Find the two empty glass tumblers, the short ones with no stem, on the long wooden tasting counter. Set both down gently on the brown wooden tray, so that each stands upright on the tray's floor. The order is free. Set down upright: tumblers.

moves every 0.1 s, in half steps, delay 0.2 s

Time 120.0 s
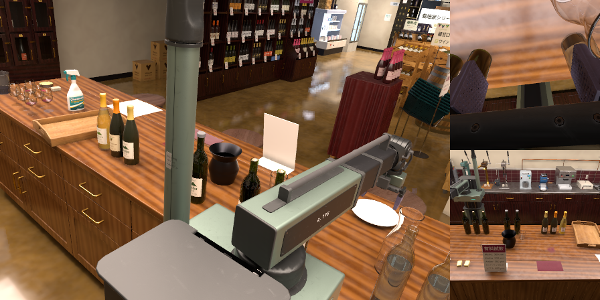C526 R645653488500600500578500437094e627604471

hold
B500502500
B500508500
B500516500
B500524500
B500531500
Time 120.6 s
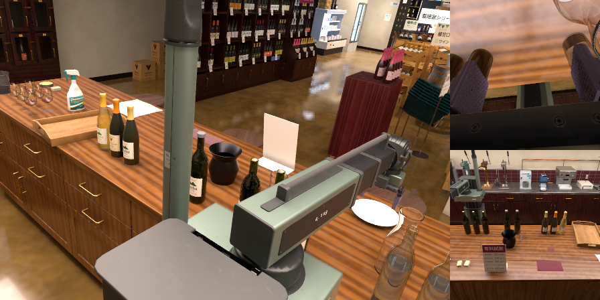C526 R642653490500600500578500437094e624604473

B500537500
B500544500
B500550500
B500555499
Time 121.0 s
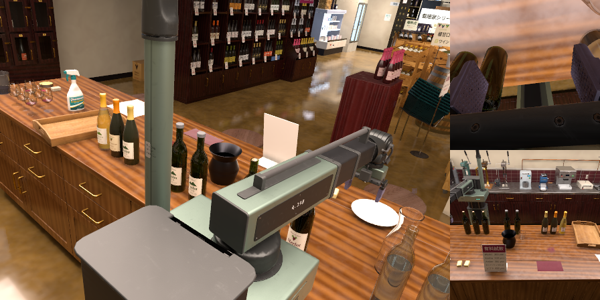C526 R630653500500600500578500437094e611604483

B500559499
B500563500
B500566500
B499568500
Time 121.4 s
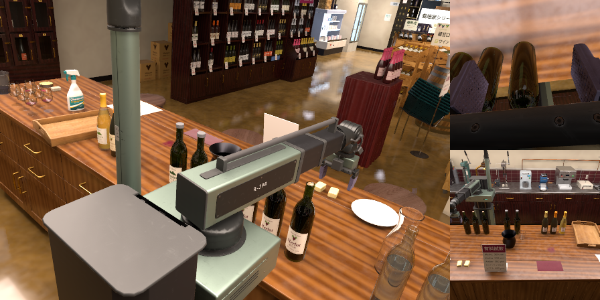C526 R609653517500600500578500437094e591604499

B499569500
B500570500
B500569499
B500568499
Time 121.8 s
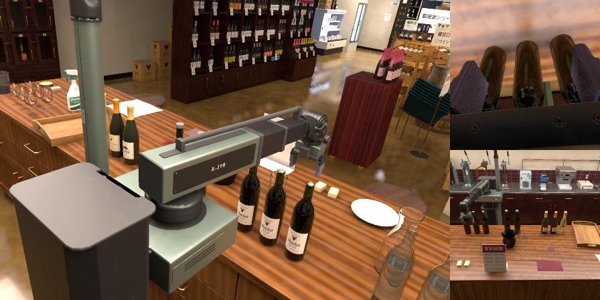C526 R585653536500600500578500437094e567604519

B500566500
B500563500
B500558500
B499554500
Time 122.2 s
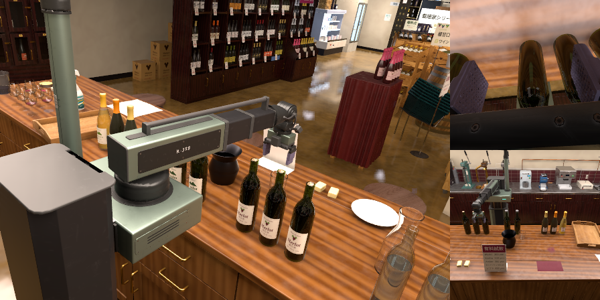C526 R562653555500600500577500437094e545604537

B499549500
B500543499
B500536499
B500529500
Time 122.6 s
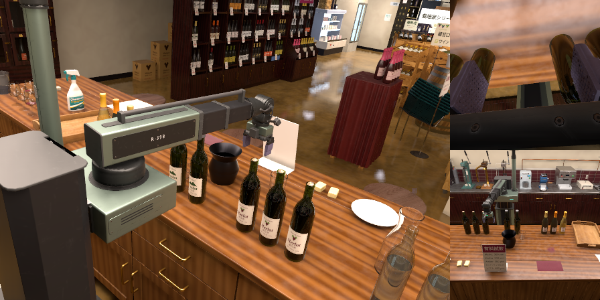C526 R545653568500600500577500437094e527604551

B500522500
B500515500
hold
hold
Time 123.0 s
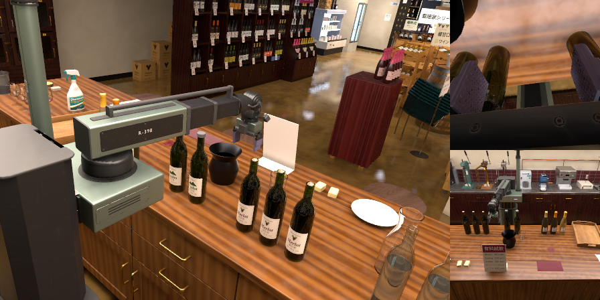C526 R537653575500600500577500437094e519604557

hold
hold
hold
hold
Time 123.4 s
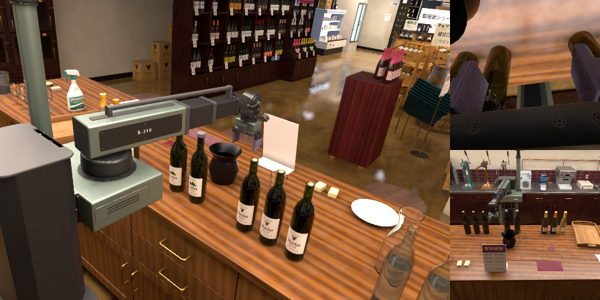C526 R538653575500600500577500437094e519604557

R530500511
R559500525
R580502533
R589500536
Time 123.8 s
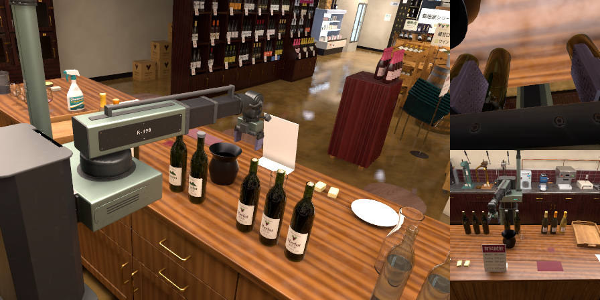C526 R544653577500600500577500437094e526604560

R595500538
R597500538
R594500540
R591500537
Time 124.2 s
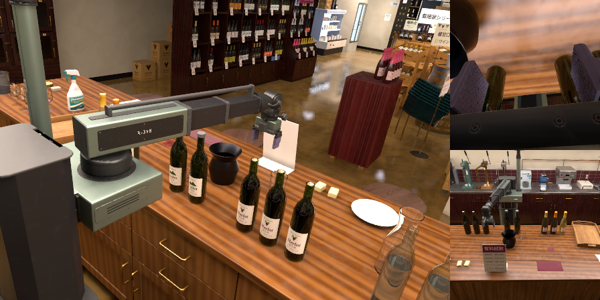C526 R564653586500600500577500437094e546604570

R575500529
R552500520
R526500510
hold
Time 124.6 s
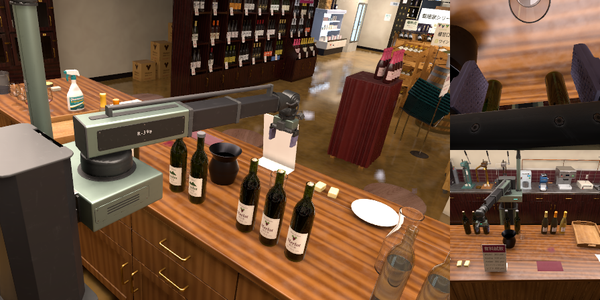C526 R581653592500600500577500437094e561604577

hold
hold
hold
R500508500e500508500
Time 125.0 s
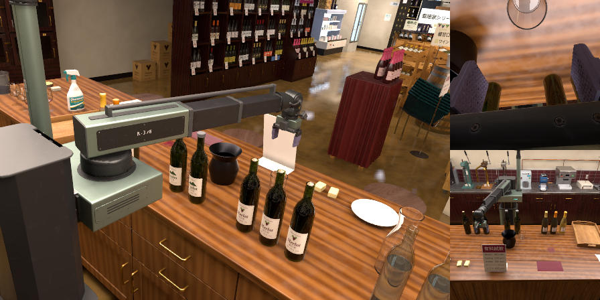C526 R582653593500600500577500437094e562604577

R500520500e500520500
R500532500e500532500
R500544500e500538500
R500554500e499542502
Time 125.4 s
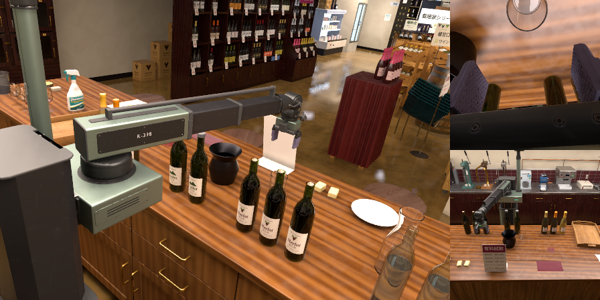C526 R582657593500600500577500437094e562608577

R500556500e499544502
R500556500e500542500
R500554500e500542500
R500556500e500542500
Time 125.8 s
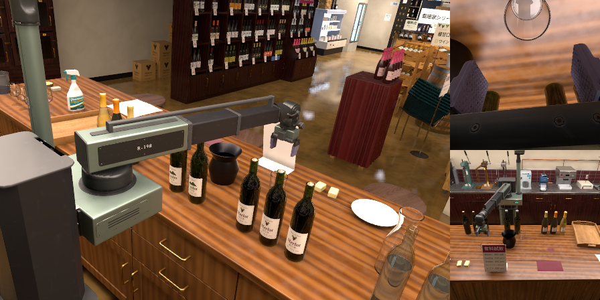C526 R582667593500600500577500437094e562618577

R500556500e500542500
R500556500e500542500
R500556500e500542500
R500556500e500542500
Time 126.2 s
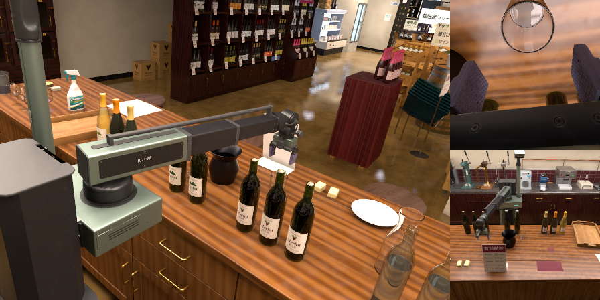C526 R582677593500600500577500437094e562628577

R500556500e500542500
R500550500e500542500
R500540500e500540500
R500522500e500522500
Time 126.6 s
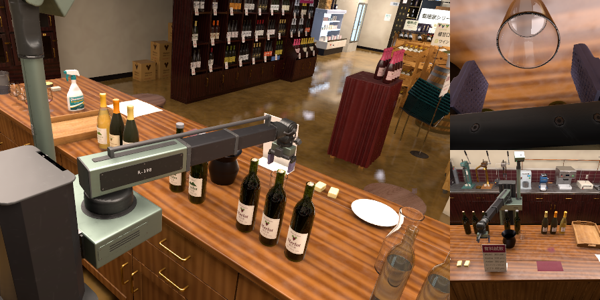C526 R582687593500600500577500437094e562638577

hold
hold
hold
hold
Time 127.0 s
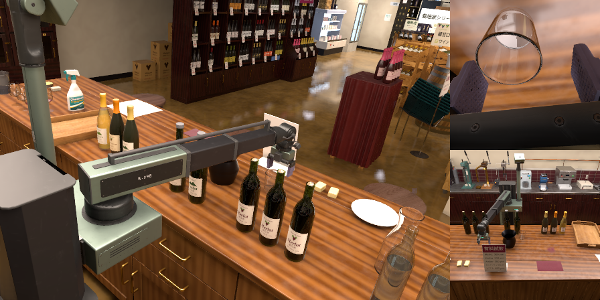C526 R582690593500600500577500437094e562641577

hold
R476500511
R452500521
R447500521
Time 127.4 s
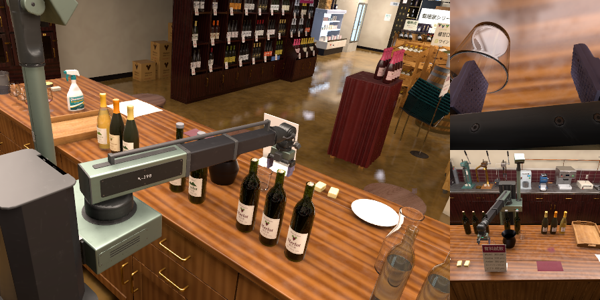C526 R580690594500600500577500437094e560641578

R459500517
R478500510
R492500504
hold
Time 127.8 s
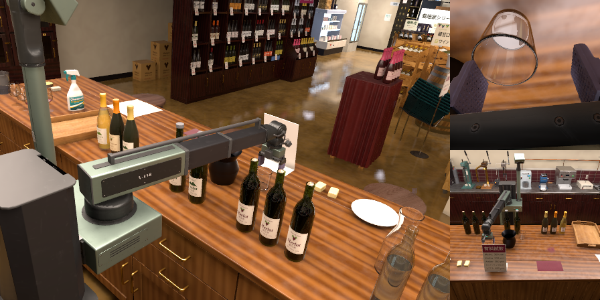C526 R571690597500600500577500437094e552641581

hold
R479500508
R462500515
R472500510
R492500504
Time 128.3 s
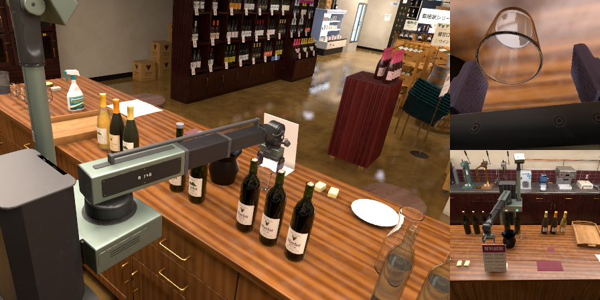C526 R568690599500600500577500437094e548641582

hold
hold
hold
R500510500e500510500
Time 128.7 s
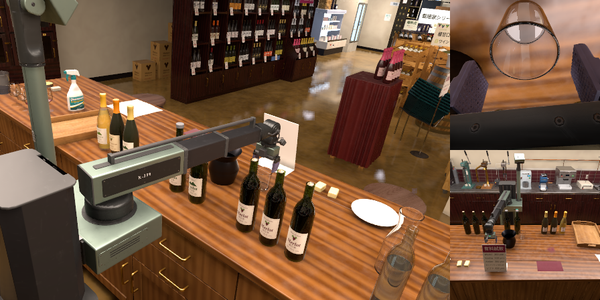C526 R566690600500600500577500437094e547641582

R500526500e500526500
R500542500e500538500
R500550500e500544500
R500548500e500544500
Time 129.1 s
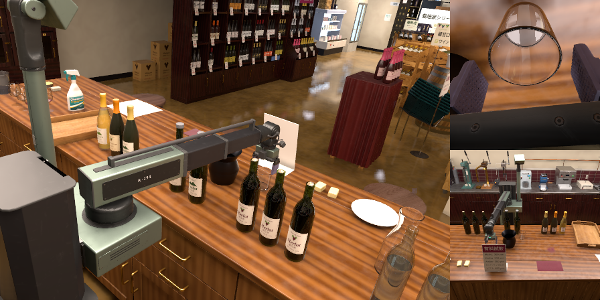C526 R566695600500600500577500437094e547646582

R500538500e500538500
R500520500e500520500
hold
hold
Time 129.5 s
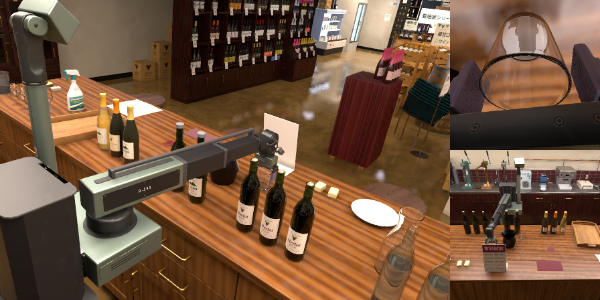C526 R566703600500600500577500437094e547654582

R500498500500498500495
hold
hold
hold
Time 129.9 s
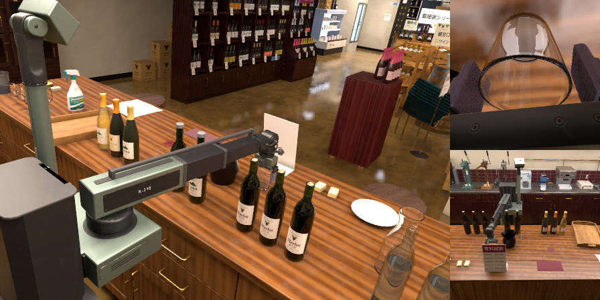C526 R566703600500600500578500437094e547654582

R500500500500500500495
hold
R500500500500500500495
hold
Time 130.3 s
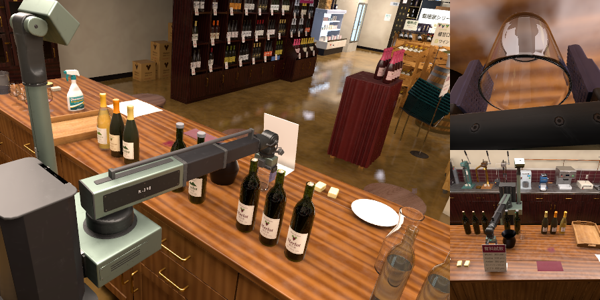C526 R566703600500600500578500437084e547654582

R500500500500502500495
hold
hold
hold
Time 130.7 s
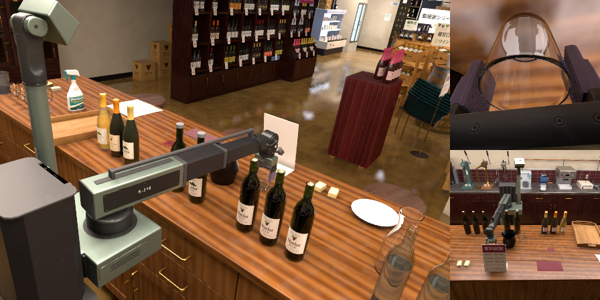C526 R566703600500600500577500437078e547654582

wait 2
R500498500
R500490500e500490500
R500478500e500480500
R498468499e500468500
R500456500e500462500
R500446500e502458501
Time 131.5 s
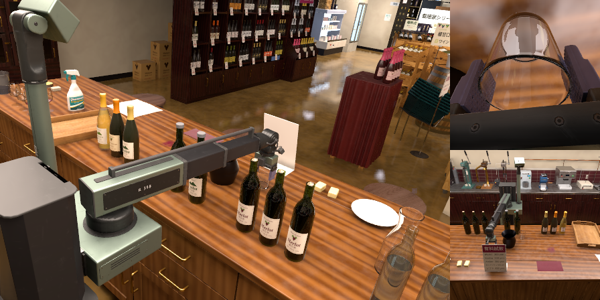C526 R566699600500600500577500437078e547650582

R500440500e500456500
R500440500e500458500
R500442500e500458500
R500440500e500458500
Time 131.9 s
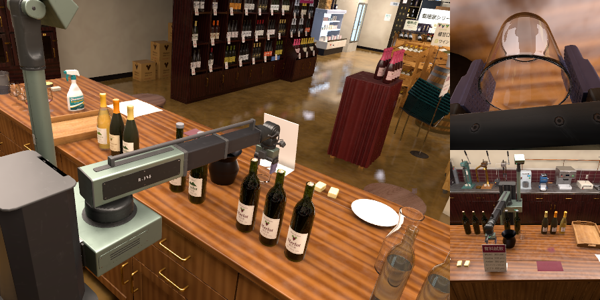C526 R566690600500600500577500437078e547640582

R498442499e500458500
R498442499e500458500
R500442500e502458501
R500440500e502458501
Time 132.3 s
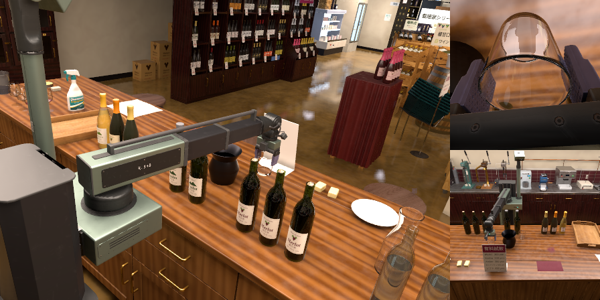C526 R566680600500600500577500437078e547630582

R500442500e502458501
R500442500e502458501
R500442500e502458501
R500442500e500458500
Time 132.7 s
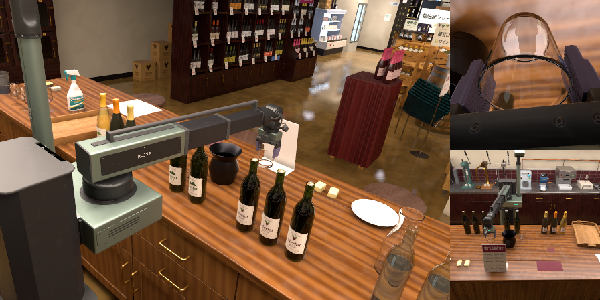C526 R566670600500600500577500437078e547620582

R500446500e500458500
R500456500e500458500
R500472500e500474500
hold
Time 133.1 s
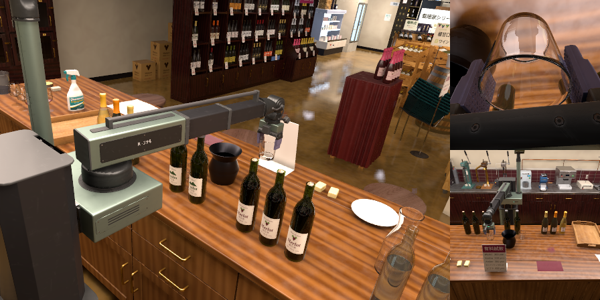C526 R566660600500600500577500437078e547610582

R500500500
hold
hold
hold
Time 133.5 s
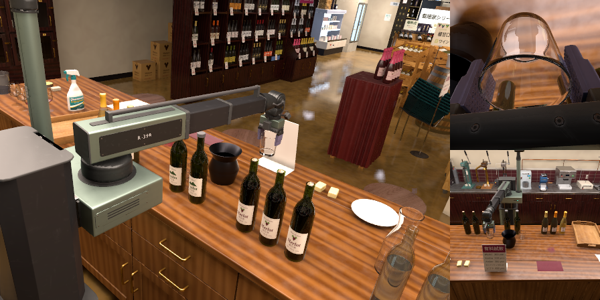C526 R566657600500600500577500437078e547608582

hold
B500505505
B500515513
B500526522
B500536530
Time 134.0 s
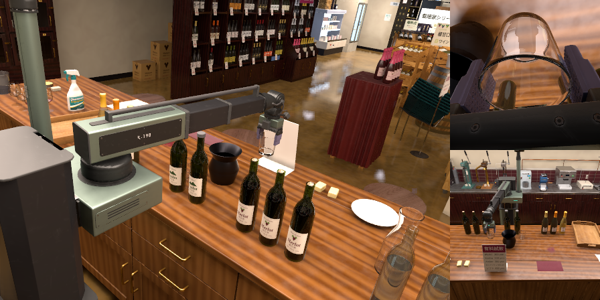C526 R562657604500600500579500438078e543608586

R498500499 B501544537
B503551543
B505557548
B508562551
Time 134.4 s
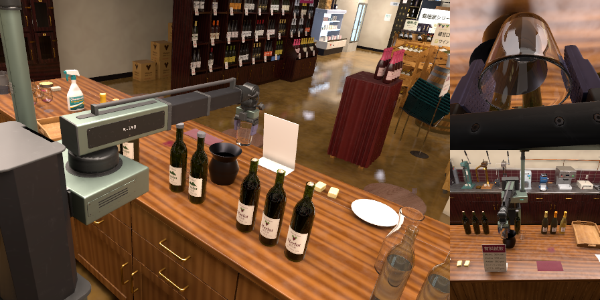C526 R530657630500600500585500447078e514608611

B511565554
B513565555
B515563554
B518560552
